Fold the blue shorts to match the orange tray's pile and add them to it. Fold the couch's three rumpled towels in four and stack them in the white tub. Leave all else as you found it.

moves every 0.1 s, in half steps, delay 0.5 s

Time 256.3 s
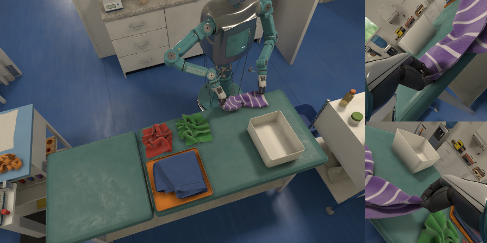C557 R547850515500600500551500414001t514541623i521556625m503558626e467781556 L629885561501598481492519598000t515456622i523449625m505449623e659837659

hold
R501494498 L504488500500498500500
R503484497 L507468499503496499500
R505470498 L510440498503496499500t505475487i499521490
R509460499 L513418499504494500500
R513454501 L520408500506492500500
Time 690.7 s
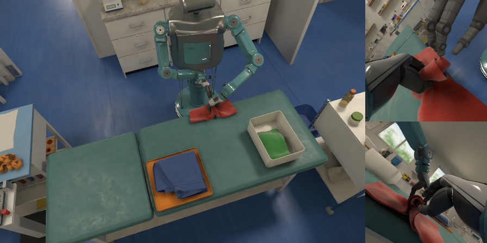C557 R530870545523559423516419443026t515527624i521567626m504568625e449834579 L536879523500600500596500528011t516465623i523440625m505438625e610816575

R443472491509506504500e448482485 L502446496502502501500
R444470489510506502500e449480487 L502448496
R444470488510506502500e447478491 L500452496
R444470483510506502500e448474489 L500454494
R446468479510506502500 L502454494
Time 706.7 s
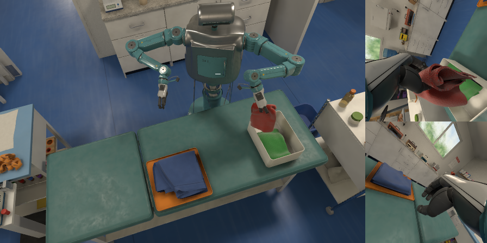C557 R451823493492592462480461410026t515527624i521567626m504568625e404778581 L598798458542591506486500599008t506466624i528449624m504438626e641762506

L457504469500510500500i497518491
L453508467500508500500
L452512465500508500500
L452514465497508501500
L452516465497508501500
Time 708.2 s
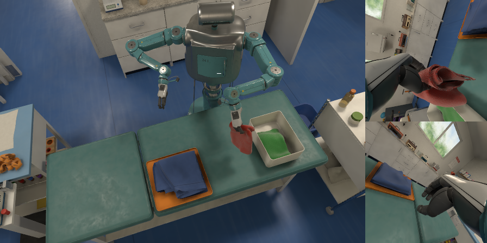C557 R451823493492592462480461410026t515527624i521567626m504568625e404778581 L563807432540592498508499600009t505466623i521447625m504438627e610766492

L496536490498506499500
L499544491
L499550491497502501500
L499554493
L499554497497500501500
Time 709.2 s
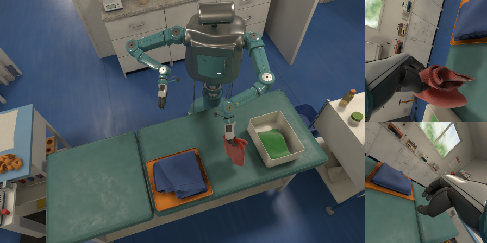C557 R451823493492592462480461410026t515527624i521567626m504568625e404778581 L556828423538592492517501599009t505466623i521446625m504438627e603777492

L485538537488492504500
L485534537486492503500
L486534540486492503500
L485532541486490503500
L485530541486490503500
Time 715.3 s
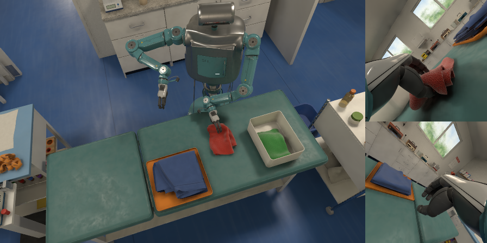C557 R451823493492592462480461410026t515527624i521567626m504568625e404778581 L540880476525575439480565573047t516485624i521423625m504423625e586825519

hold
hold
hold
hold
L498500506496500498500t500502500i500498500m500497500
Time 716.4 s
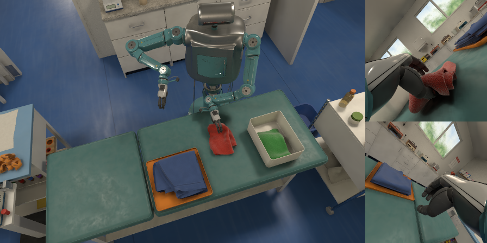C557 R451823493492592462480461410026t515527624i521567626m504568625e404778581 L540879476519572433481570569058t515490624i521417625m504417625e590828522

L499498508498500499500t500503500i500498500m500498500e502508512
L498496510t500506500i500494500m500494500e502508512
L495496511t500503500i500498500m500498500e502508512
L495496513t500505500i500495500m500495500e504508512
L496496514502500501500e504508512
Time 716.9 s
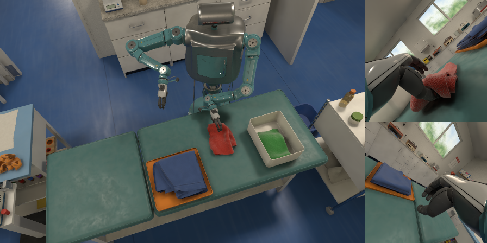C557 R451823493492592462480461410026t515527624i521567626m504568625e404778581 L540877479520570431481572567069t515495624i521411625m504411625e590830526

L496496514t500503500i500496500m500496500e505508513
L497496512t500502500e503508514
L496492516502500501500e504506512
L495488517i500501500m501500500e505506513
L495486517502500501500t500499500i500501500e505506513
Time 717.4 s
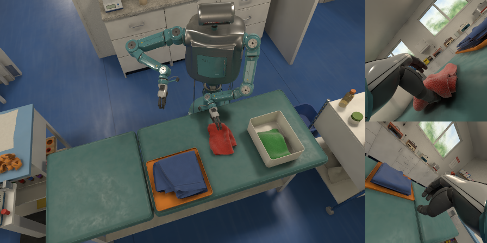C557 R451823493492592462480461410026t515527624i521567626m504568625e404778581 L539876481520569431481572566083t515502624i521404625m504404625e591832529

L496486516504500502500t501500500i499500500e505506513
L497482512506500502500t500496501i500502501m500502500e510504508
L500478506506500502500t500498500i500501500e511504505
L499476502506500500500t500496500i500503500e512502503
L499476502508500501500t500501499i500500499m500501500e511502505
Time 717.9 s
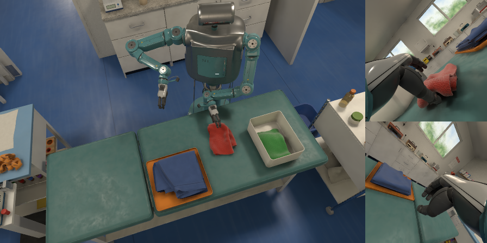C557 R451823493492592462480461410026t515527624i521567626m504568625e404778581 L538874486520571432480571568088t515505624i521402625m504402625e592834532

L499478502508500501500t500499500i500501500m500502500e510502506
L500478500507500503500t500494501i500503501m500504500e508502506
L500476500507500503500t500499500i500501500m500501500e508502506
L499476502509500504500t500501500e506504507
L499478502510500502500e505504509
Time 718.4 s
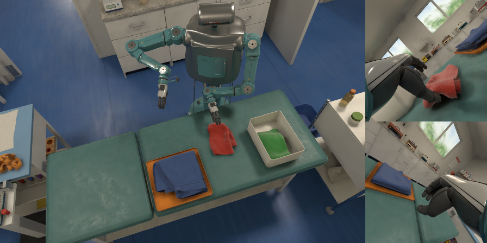C557 R451823493492592462480461410026t515527624i521567626m504568625e404778581 L537869488519575436479567572082t515501625i521405626m504403625e595835534

L500480500508500501500e503504508
L498486499
hold
L500498500500500500500
hold
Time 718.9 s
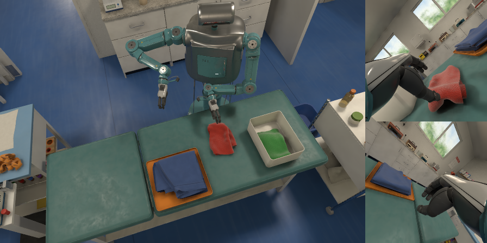C557 R451823493492592462480461410026t515527624i521567626m504568625e404778581 L537863488516580442478560577079t515500625i521406626m504406625e597836536

hold
L503500482506502502500t500496500i500505500m500506500e509500504
L510498461512504503500t500491500i500511500m500511500e517502505
L517498438518508503500t500490500i500512500m500512500e523500503
L522498422524510506500t500490500i500511500m500511500e526494489
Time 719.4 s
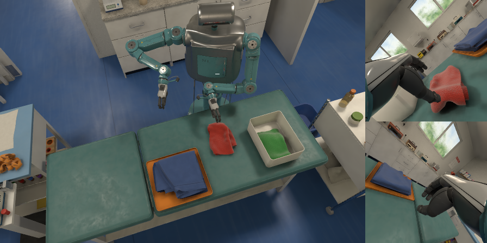C557 R451823493492592462480461410026t515527624i521567626m504568625e404778581 L537861488516582445477558579081t515501625i521405625m504405625e597836536

L522496416526510506500t500491500i500505500m500505500e526484470
L521496413526510506500t500502500i500501500m500501500e524476458
L520496415526510506500t500494499i500506499m500503499e519474454
L522498416526512506500t500500499i500502500m500502500e517472453
L520504415526512506500t500496500e511470453
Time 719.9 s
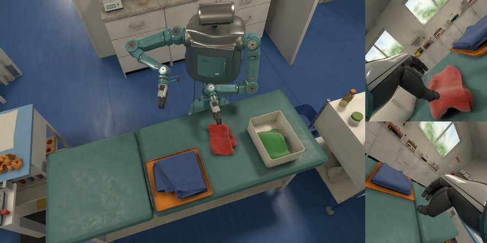C557 R451823493492592462480461410026t515527624i521567626m504568625e404778581 L539861479513587453480549585061t515493625i521417625m504416625e601836536

L522510412526512505500t500493500i500503500m500503500
L519520413526512505500t500498500i500499500m499500500
L518532416527512503500m500499500
L513544432525510502500
L509550447523510503500
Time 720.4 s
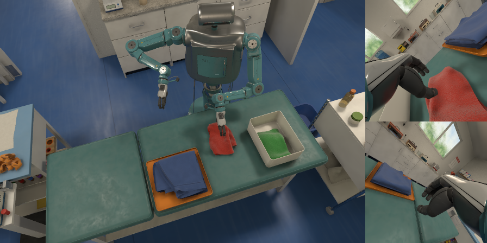C557 R451823493492592462480461410026t515527624i521567626m504568625e404778581 L544861458504597474487526596049t515486624i521423625m504422625e605829524

L505556463518508503500t500501500
L501558477513506501500
L501550487509504499500e476484485
L500538494507502499500e483486489
L501520498
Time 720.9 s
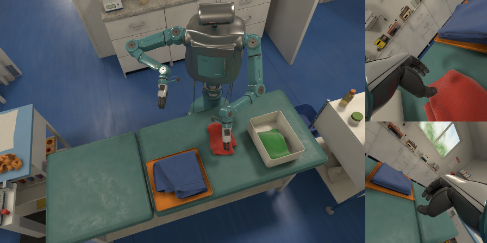C557 R451823493492592462480461410026t515527624i521567626m504568625e404778581 L548869438500600498496502600047t515484624i521422625m504422625e600820513

hold
hold
hold
hold
L501508498
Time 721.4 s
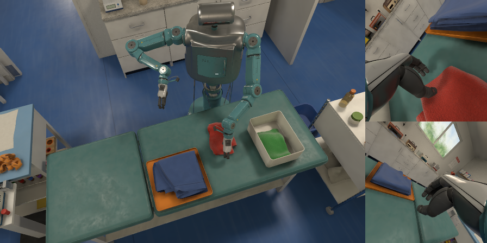C557 R451823493492592462480461410026t515527624i521567626m504568625e404778581 L549881433500600509500491600048t515484624i521422625m504422625e594817509

L502522496
L501526498
L500518500
L500506500
hold
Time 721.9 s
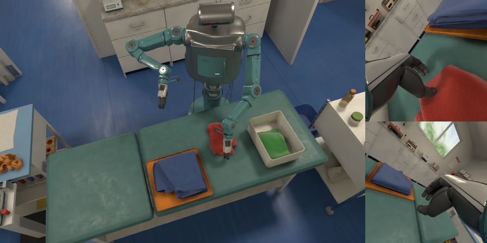C557 R451823493492592462480461410026t515527624i521567626m504568625e404778581 L549882433500600509500491600048t515485624i521422625m504422625e594817510

Lt501498500i500501500
Lt501492500i500504500m500502500
Lt501497500i500502500
Lt501494500i500503500
Lt501486498i500508499m500505499
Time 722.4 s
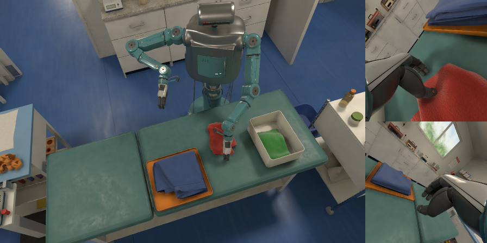C557 R451823493492592462480461410026t515527624i521567626m504568625e404778581 L549885433500600509500491600049t514486624i521422625m504422625e592817509

Lt501498500i500501500m500501500
L501504503t501492499i500505499m500503499
L500504504t500502501i500498501m500501501
L500504506502500501500i500499500m500499500
L500504506t500496500i500503500m500501500
L500504506503500499500t500500501i500502500m500502500
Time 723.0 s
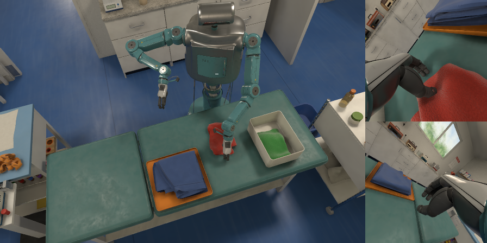C557 R451823493492592462480461410026t515527624i521567626m504568625e404778581 L549885433500600509500491600036t515479624i521429625m504425625e592817510

L501504507503500499500t500499500i500503500m500504500
L501504507t500498500i500503500m500504500
L501504507504500500500m500504500
L501504507504500500500t500498500i500504500m500504500
L500504506504500500500t500499501i500504500m500504500
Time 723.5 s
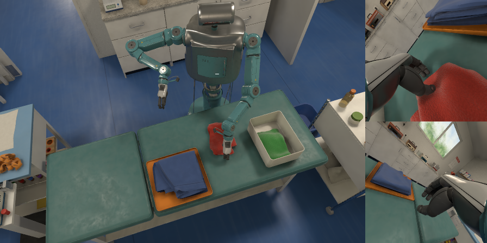C557 R451823493492592462480461410026t515527624i521567626m504568625e404778581 L549885434500599510500490599032t515475624i521430625m504426625e593817510

L499504508504500500500t500499501i500504500m500504500
L499504508506500500500t500499501i500504500m500504500
L499504508506500500500t500499501i500505500m500505500
L500504506507500499500t500498501m500505500
L501506509509500499500t500497501i500506500m500505500
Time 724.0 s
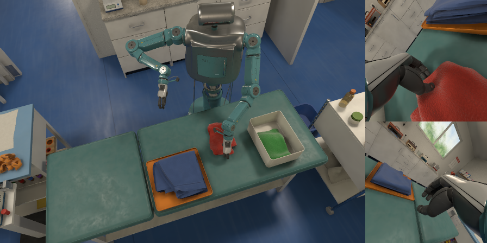C557 R451823493492592462480461410026t515527624i521567626m504568625e404778581 L549885435500599513500487599022t515470623i521434625m504432625e593817510

L501506509511500500500t499496500i500507499m500505500
L501506507513500501500t499496500i500507500m500506500
L500506506515500500500t499495500i500508499m500506499
L499506508516500498500t499495500i500508499m500507499
L500506511515500500500t499493500i500509499m500508499
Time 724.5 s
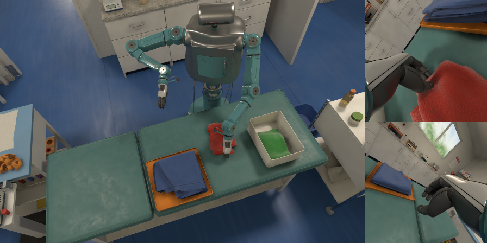C557 R451823493492592462480461410026t515527624i521567626m504568625e404778581 L549885436500598518500482598013t516466624i521438626m504438625e592816509

L501504509511500500500t499498499i500504499
Lt500490497i499508498m500505498
Lt501477491i498516494m500509495
Lt503466485i498523490m501512493
Lt504462482i498525488m501513493
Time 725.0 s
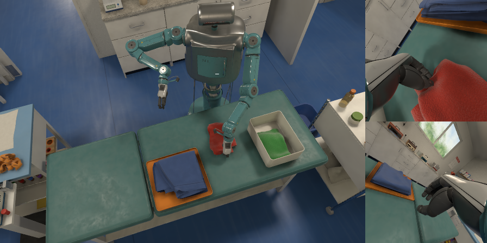C557 R451823493492592462480461410026t515527624i521567626m504568625e404778581 L549885438500596529500471596005t516463626i521444627m504442627e587812506

Lt504463482
hold
hold
L500494504
L500480506
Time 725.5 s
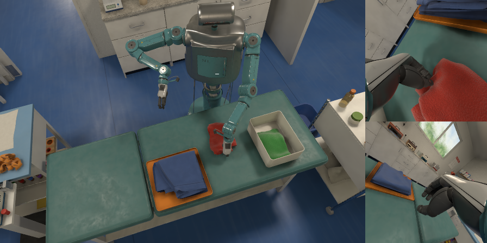C557 R451823493492592462480461410026t515527624i521567626m504568625e404778581 L549885438500595532500468595000t516461625i521446627m504445626e586811506

L498464510
L499454513
L499450517
L500448520498498499500
L497450523
L496454524498496499500
L497458523
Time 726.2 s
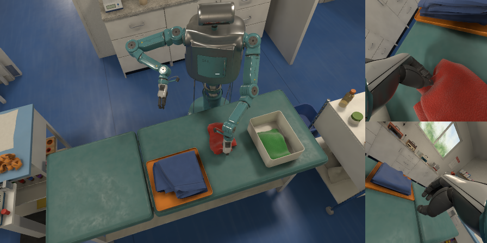C557 R451823493492592462480461410026t515527624i521567626m504568625e404778581 L549879440500595532500468595000t516461625i521446627m504445626e591813507

L498464521500498500500
L498474516500498500500
L499482513
L499490508
hold
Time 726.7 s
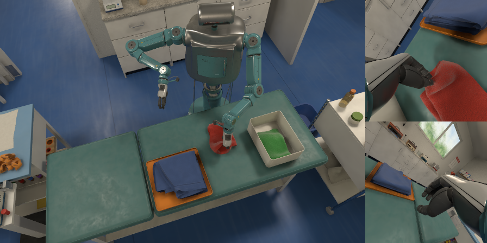C557 R451823493492592462480461410026t515527624i521567626m504568625e404778581 L548866445499595530497470595000t516461625i521446627m504445626e598815508

hold
hold
hold
hold
hold
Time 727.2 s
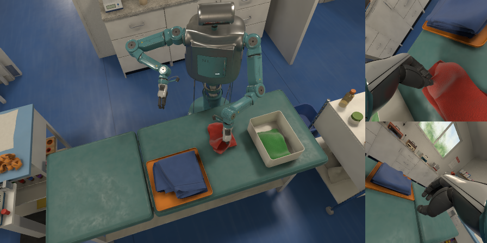C557 R451823493492592462480461410026t515527624i521567626m504568625e404778581 L548861449499596529496471595000t516461625i521446627m504445626e600816509

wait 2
L505498504500496500500
L513494510500492500500
L522492516500490500500
L526490522500488500500
L529488523500486500500
L529486523500484500500
L526488520500486500500
L521490517500490500500e523500507
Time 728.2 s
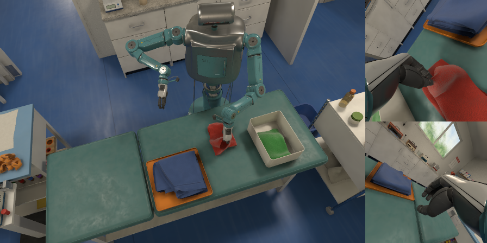C557 R451823493492592462480461410026t515527624i521567626m504568625e404778581 L550860450498596529493470595000t516461625i521446627m504445626e602817510

L516494513503492499500
L511496509503494499500
L507498505
hold
hold
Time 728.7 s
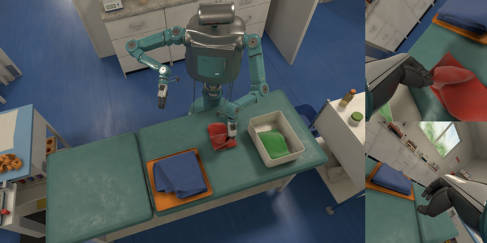C557 R451823493492592462480461410026t515527624i521567626m504568625e404778581 L556857455494596529482471594000t515461625i521446627m504445626e608819513

hold
hold
hold
hold
hold
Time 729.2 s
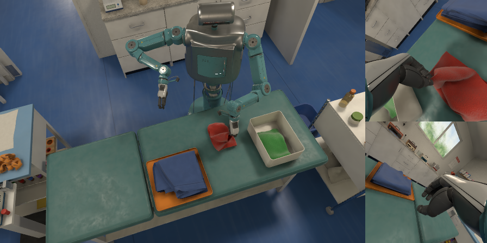C557 R451823493492592462480461410026t515527624i521567626m504568625e404778581 L559856457493595529478470593000t515461625i521446627m504445626e611819514

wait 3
L496486505498500499500
L494470510
L489456515497502501500
L487446521496504500500
L485442526
L482444532496502498500
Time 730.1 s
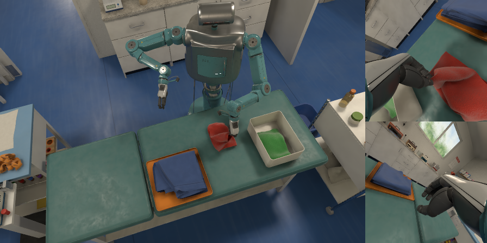C557 R451823493492592462480461410026t515527624i521567626m504568625e404778581 L559856457493595529478470593000t515461625i521446627m504445626e610819514

L481448535493502497500
L479448539490502498500e504480480
L477450545488502497500e526448463
L479456550488502497500e535424452
L480464552488502497500e526420453
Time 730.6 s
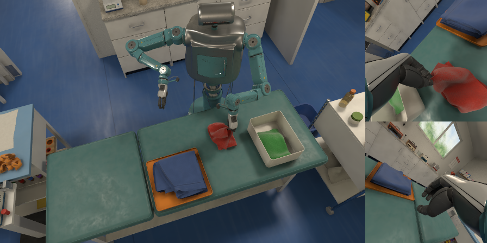C557 R451823493492592462480461410026t515527624i521567626m504568625e404778581 L555843463494596526480473594000t515461625i521446627m504445626e609817512

L479472554490502498500e511422457
L477476555488500497500e497418460
L476480557488500497500e484414461
L479486556488500497500e475422466
L482492549490500498500e469434472
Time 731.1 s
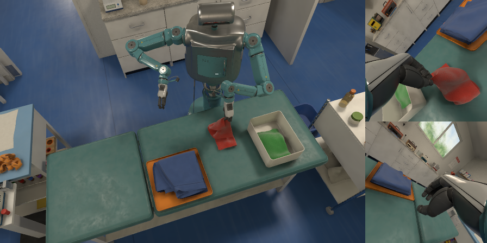C557 R451823493492592462480461410026t515527624i521567626m504568625e404778581 L550831474497599515482485597000t515460625i521446627m504445626e614804503

L486494538492500499500e469448481
L491496527e477464488
L496498514498500499500e487480495
Le494492498
hold
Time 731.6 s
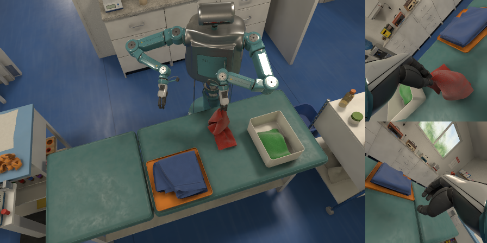C557 R451823493492592462480461410026t515527624i521567626m504568625e404778581 L545826487499600504482496598000t515460625i521446627m504445626e611788495

hold
hold
hold
hold
hold
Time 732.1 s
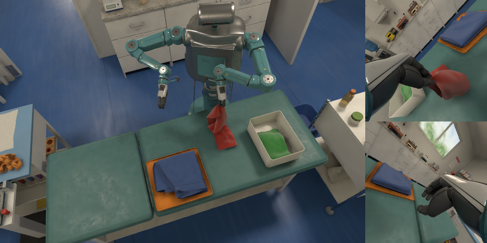C557 R451823493492592462480461410026t515527624i521567626m504568625e404778581 L543825493500600499482501598000t515460625i521446627m504445626e606779492

hold
L501488492e503480497
L505476483e510456496
L511460470498500499500e519432497
L514450462e523420501
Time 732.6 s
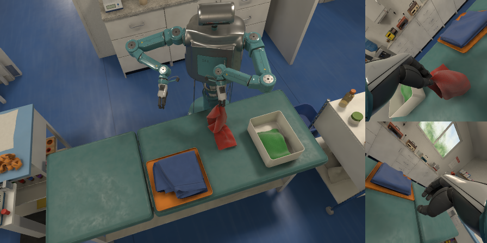C557 R451823493492592462480461410026t515527624i521567626m504568625e404778581 L543825493500600500482500598000t515460625i521446627m504445626e606779492

L513444458496500498500e526414505
L513444458e524416510
L513444460497500501500e522422516
L513446460497498501500e522440516
L513450464e518458514
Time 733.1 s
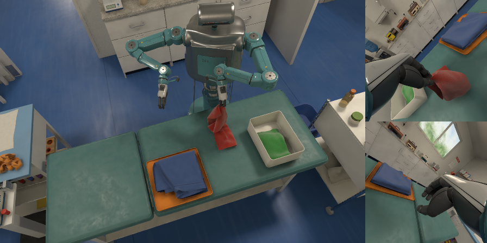C557 R451823493492592462480461410026t515527624i521567626m504568625e404778581 L544821489500600499482501598000t515460625i521446627m504445626e608771492

L511458468498500499500e515476511
L508468475
L505478483498500499500
L501488492
L501496498
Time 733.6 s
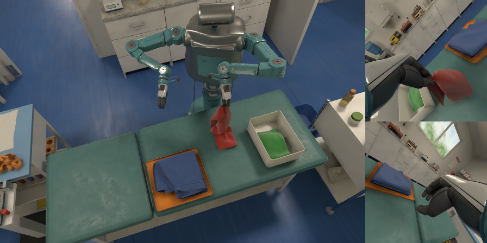C557 R451823493492592462480461410026t515527624i521567626m504568625e404778581 L548805477500600497481503598000t515460625i521446627m504445626e616749495

hold
L500500500
hold
hold
hold
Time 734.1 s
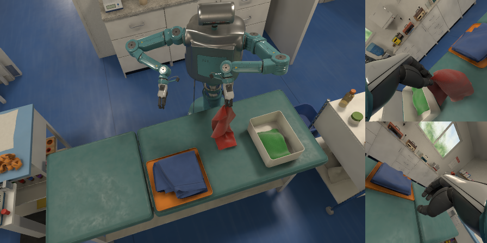C557 R451823493492592462480461410026t515527624i521567626m504568625e404778581 L549799472501600496482504598000t515460625i521446627m504445626e617747496

hold
hold
hold
hold
hold
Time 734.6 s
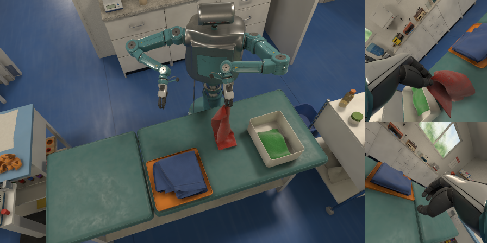C557 R451823493492592462480461410026t515527624i521567626m504568625e404778581 L549799472501600496482504598000t515460625i521446627m504445626e617747496

hold
hold
hold
hold
hold
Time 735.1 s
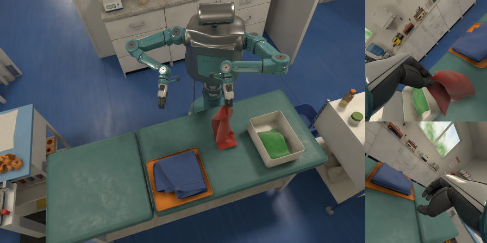C557 R451823493492592462480461410026t515527624i521567626m504568625e404778581 L549799472501600496482504598000t515460625i521446627m504445626e617747496

hold
hold
hold
hold
hold
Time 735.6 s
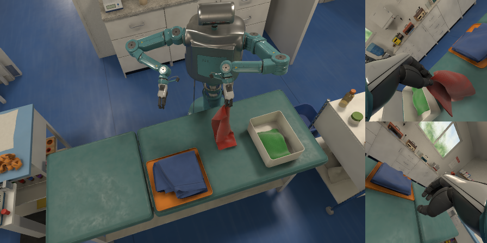C557 R451823493492592462480461410026t515527624i521567626m504568625e404778581 L549799472501600496482504598000t515460625i521446627m504445626e617747496

hold
hold
hold
hold
hold
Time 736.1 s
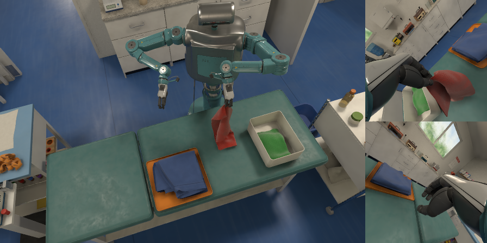C557 R451823493492592462480461410026t515527624i521567626m504568625e404778581 L549799472501600496482504598000t515460625i521446627m504445626e617747496

hold
hold
hold
hold
L501500498500508500500
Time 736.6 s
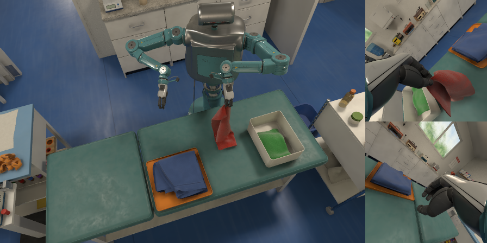C557 R451823493492592462480461410026t515527624i521567626m504568625e404778581 L549799472501600496482504598000t515460625i521446627m504445626e617747496

L500500496500518500500
L501502492497528501500
L502502490497534501500
L502502490500538500500
L502502490500538500500
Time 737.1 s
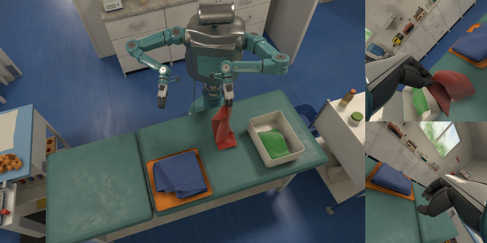C557 R451823493492592462480461410026t515527624i521567626m504568625e404778581 L549799472501600496482504598000t516460625i521446627m504445626e618747496

L502504490500538500500
L500504489500538500500
L499502491499538502500e532510516
L500502494499538502500e530504517
L502502494500538500500
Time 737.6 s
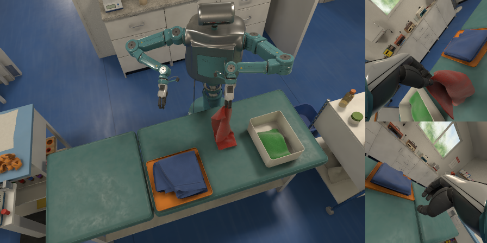C557 R451823493492592462480461410026t515527624i521567626m504568625e404778581 L549799470500600495510505599000t516460625i521445627m504445626e627750499

L500502494500538500500
L500502496500538500500
L501504498500538500500
L498504499501538503500
L498504499502538501500
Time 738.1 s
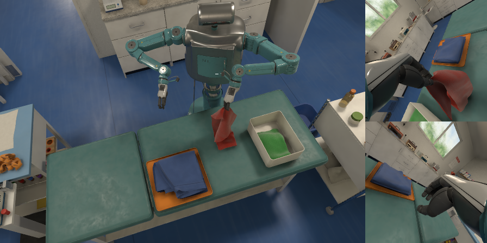C557 R451823493492592462480461410026t515527624i521567626m504568625e404778581 L549800468498600495544505590000t516460625i521445627m504446626e635753503

L496502498500538500500
L496502498500538500500
L496504500500538500500
L494504500500538500500
L492504499500540500500
